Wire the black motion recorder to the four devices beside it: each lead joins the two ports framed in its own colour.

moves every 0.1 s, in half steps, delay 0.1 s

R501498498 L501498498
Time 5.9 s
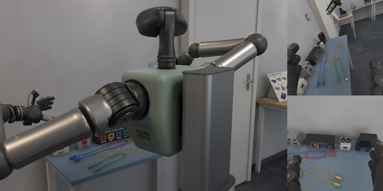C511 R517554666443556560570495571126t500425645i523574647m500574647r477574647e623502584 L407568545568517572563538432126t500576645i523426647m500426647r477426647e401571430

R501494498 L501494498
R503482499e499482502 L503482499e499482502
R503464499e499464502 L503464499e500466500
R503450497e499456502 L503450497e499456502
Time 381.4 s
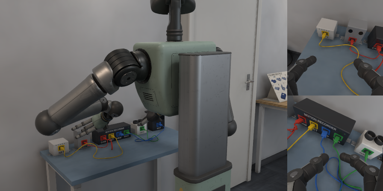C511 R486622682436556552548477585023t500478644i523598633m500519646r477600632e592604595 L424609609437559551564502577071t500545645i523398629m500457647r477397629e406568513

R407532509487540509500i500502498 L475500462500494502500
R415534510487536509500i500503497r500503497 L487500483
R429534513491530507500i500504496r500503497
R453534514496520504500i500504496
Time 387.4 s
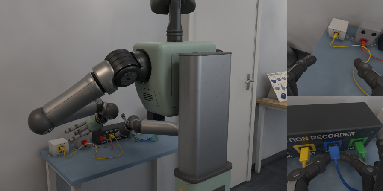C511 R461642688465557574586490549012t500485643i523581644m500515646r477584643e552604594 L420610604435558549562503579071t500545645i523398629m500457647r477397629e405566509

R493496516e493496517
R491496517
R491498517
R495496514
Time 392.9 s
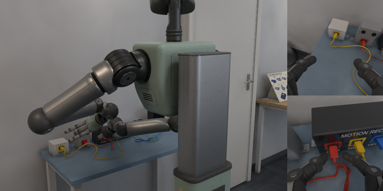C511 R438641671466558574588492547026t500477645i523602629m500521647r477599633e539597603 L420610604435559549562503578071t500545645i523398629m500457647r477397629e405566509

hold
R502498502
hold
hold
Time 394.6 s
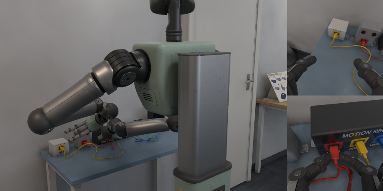C511 R438641671466559573588493547009t500486644i523596634m500513646r477592638e538597603 L420610604435559549562503579071t500545645i523398629m500457647r477397629e405566509

Ri500493504m500449457r500498501
R504498498i500493504
Ri500493504r500498501
Rt500535477i500493504r500496502
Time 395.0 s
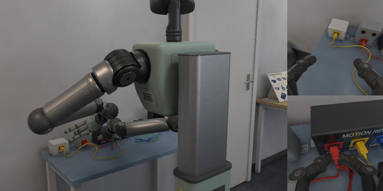C511 R438641672466558573588493547009t500486643i523588640m500513646r477589640e538597603 L420610604435559549562503579071t500545645i523398629m500457647r477397629e405566509

R506498498500496500500i500493504r500495503
R508498501502492500500i500493503r500495503
R508498501502490502500
R508498499502490502500
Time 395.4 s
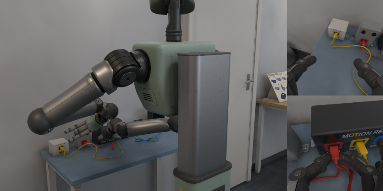C511 R438641672463558573586492550009t500486643i523579644m500513646r477584643e542599604 L420610604435559549562503579071t500545645i523398629m500457647r477397629e405566509

hold
hold
R504498498
hold
hold
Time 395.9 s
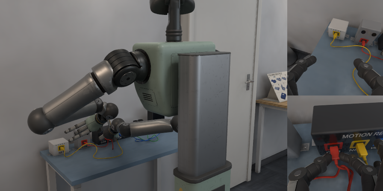C511 R438641672460557572584492553009t500486643i523578645m500513646r477583643e543599605 L420610604435559549562503579071t500545645i523398629m500457647r477397629e405566509

R502498498500504500500
R502498498500506500500
R500498500
R500498502
R500498506
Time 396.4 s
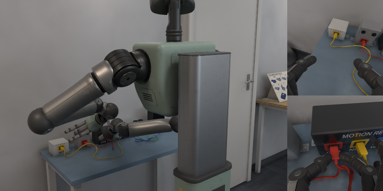C511 R438642672462557573586492551009t500486643i523578645m500514646r477583643e541598604 L420610604435559549562503579071t500545645i523398629m500457647r477397629e405566509

R497498508
R497498510
R495498512
R493498514
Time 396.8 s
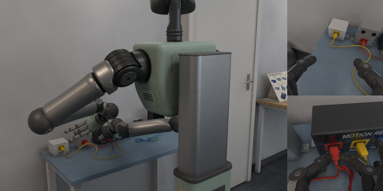C511 R438642672462558572586492551009t500487643i523578645m500514646r477583643e541598604 L420610604435558549562503579071t500545645i523398629m500457647r477397629e405566509

R495496514
R495496514
hold
hold
R497498510
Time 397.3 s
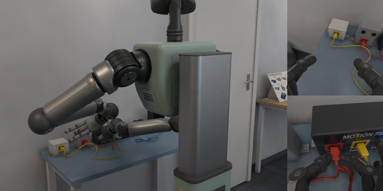C511 R438642672462558572586492551009t500487643i523578645m500514646r477583643e540598604 L420610604435558549562503579071t500545645i523398629m500457647r477397629e405566509

R502498504
R504498502
R504498500t500534478m500449456r500499500
R506498498
R506498496
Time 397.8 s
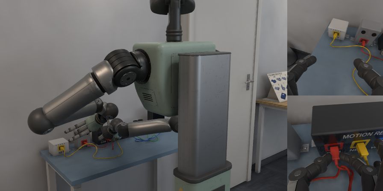C511 R438642672462557573586492551009t500487643i523578645m500514646r477582644e541598604 L420610604435559549562503579071t500545645i523398629m500457647r477397629e405566509

Rr500497501
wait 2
Rt500519491m500469483
Rt500501500m500499500r500502499
Rt500499500m500500501
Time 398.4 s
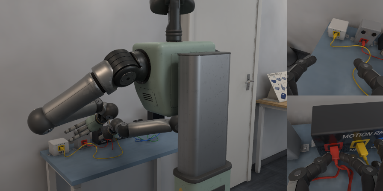C511 R438642672462557573586492551011t500485644i523578645m500514646r477579644e541599604 L420610604435559549562503579071t500545645i523398629m500457647r477397629e405566509

R504498498m500501500
Rt500500499r500501500
Rt500500499i500502499m500501499r500502499
Rt500497499i500503499m500504499r500503499
Rr500502499
Rt500497500
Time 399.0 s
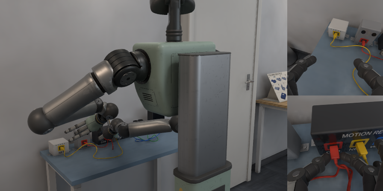C511 R438642672462557573586492551018t500482644i523580644m500518646r477583643e542599604 L420610604435559549562503579071t500545645i523398629m500457647r477397629e405566509

Ri500508496r500506496
Rt500498501i500514492r500513492
Rt500498501i500516490m500501501r500513491
R504490496i500513491r500512491
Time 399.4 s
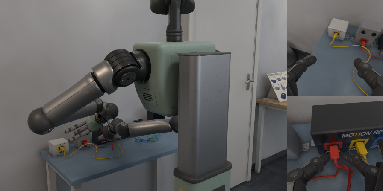C511 R438642672462557573586492551022t500480644i523590639m500520646r477592638e542599604 L420610604435559549562503579071t500545645i523398629m500457647r477397629e405566509

R507478490i500509493r500505496e506500506
R514456479i500506495r500508493e510502507
R519430465e512504505
R521426461r500504496e506502502
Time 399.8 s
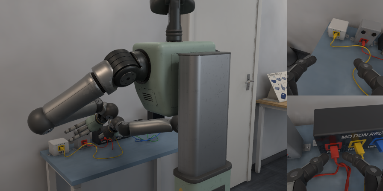C511 R440635669462557573586492551024t500479644i523601631m500521647r477600632e544599604 L420610604435559549562503579071t500545645i523398629m500457647r477397629e405566509

R516442471e498498502
R511462485r500502498e496498502
R504484494e496498502
Rr500503498
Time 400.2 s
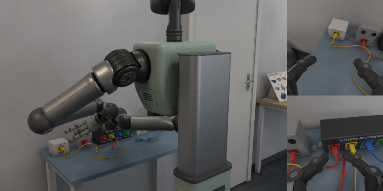C511 R443624663462557572586492551024t500479644i523602630m500521647r477600632e544599605 L420610604435558549562503579071t500545645i523398629m500457647r477397629e405566509

Rr500504496
Rt500499501r500502498
R504494500t500495501m500503500
R504486500t500492501m500507500
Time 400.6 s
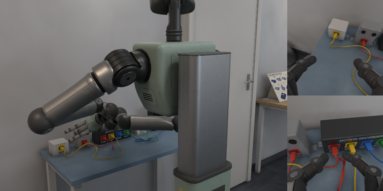C511 R443624663462557573586492551025t500478645i523602630m500521647r477602629e544599605 L420610604435559549562503579071t500545645i523398629m500457647r477397629e405566509

R518480503502494498500t500490500m500510500
R542480507504486496500t500488500m500511500
R571486513506478494500t500488500m500512500
R595488521509468493500t500487500m500512500e644514537
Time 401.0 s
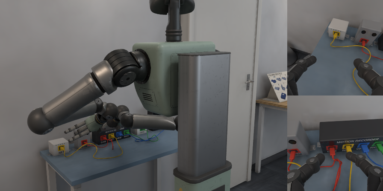C511 R448621664458557571582489557046t500468645i523602630m500531647r477602629e555602608 L420610604435559549562503578071t500545645i523398629m500457647r477397629e405566509

R608486524511462493500t500489500m500510500e674502537
R616486525511460491500e686484530
R613486523511462491500e680462528
R607486520511462491500e662444526
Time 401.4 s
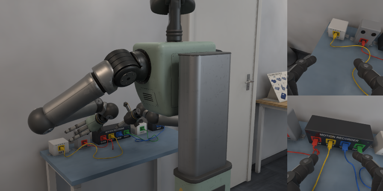C511 R474618670442555561560478577068t500456645i523602630m500542647r477602629e593598616 L421609604435558549562503578071t500545645i523398629m500457647r477397629e405566509

R607488520511462491500e650426531
R609490520509462491500e637406540
R610490524509460491500e627384550
R610490524509462491500e613368549
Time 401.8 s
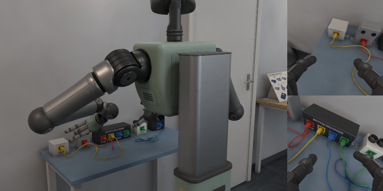C511 R494615674432555549538469587069t500456645i523602630m500542647r477602629e624579623 L420610604435558549562503578071t500545645i523398629m500457647r477397629e405566509

R597490521507466492500
R567490513504474494500
R541492509504484496500
hold
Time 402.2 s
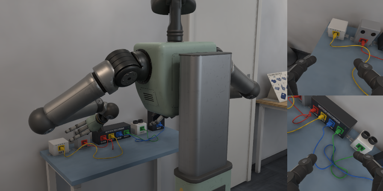C511 R512613677426557535515463592069t500456645i523602630m500542647r477602629e638556630 L421609604435558549562503578071t500545645i523398629m500457647r477397629e405566509

hold
hold
hold
hold
hold
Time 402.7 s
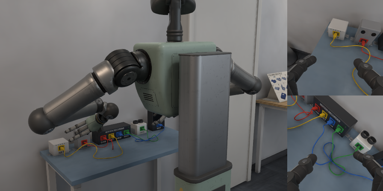C511 R512613678425557535514462592069t500456645i523602630m500542647r477602629e638556630 L421610604435558549562503579071t500545645i523398629m500457647r477397629e405566509

hold
R498498496
hold
hold
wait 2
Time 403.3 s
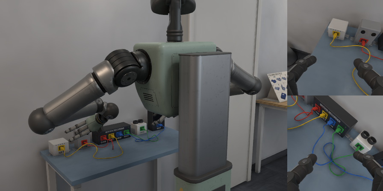C511 R512613678425557535514462592069t500456645i523602630m500542647r477602629e638556630 L421610604435559549562503579071t500545645i523398629m500457647r477397629e405566509

hold
hold
hold
hold
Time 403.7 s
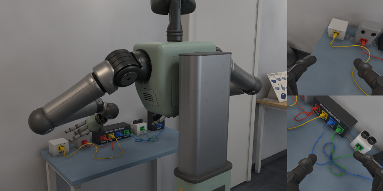C511 R512613678425557535514462592069t500456645i523602630m500542647r477602629e638556630 L421610604435559549562503579071t500545645i523398629m500457647r477397629e405566509

hold
hold
hold
hold
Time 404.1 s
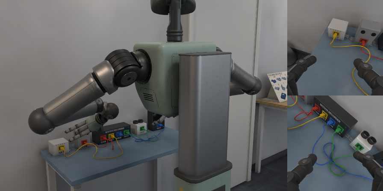C511 R512613678425557535514462592069t500456645i523602630m500542647r477602629e638556630 L421610604435559549562503579071t500545645i523398629m500457647r477397629e405566509

done
